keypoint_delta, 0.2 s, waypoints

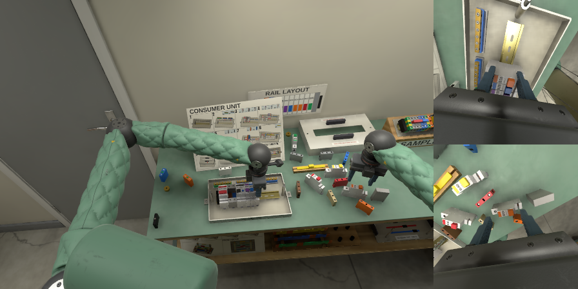R 465 881 581, 0 100 0, 94 0 -35, 61. L 77 922 593, 0 100 0, 4 0 -100, 44. Camera 992, -7 73 68, 100 10 0

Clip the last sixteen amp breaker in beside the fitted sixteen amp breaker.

R500501500 L498518500500500510500500490
